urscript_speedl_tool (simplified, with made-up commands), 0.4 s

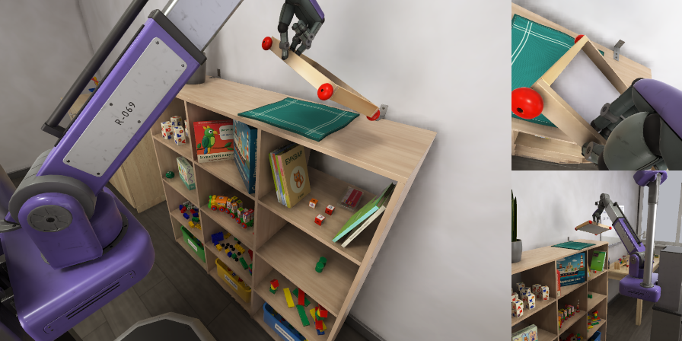R 77 57 589, -22 97 -4, 86 22 47, 2, tips 15 40 122, 23 57 122, 7 57 123, -8 29 63, -17 31 56. Camera 865, 2 54 84, 100 -3 0

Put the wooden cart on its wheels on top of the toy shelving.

speedl(in_tool([0.236, 0.038, -0.018, 0.06, -0.02, -0.22]), a=5)
rq_move(255)
set_thumb([0.000, 0.000, 0.000])
set_index([0.000, 0.000, 0.000])
set_middle([0.000, 0.000, 0.000])
set_ring([0.000, 0.000, 0.000])
set_little([0.000, 0.000, 0.000])
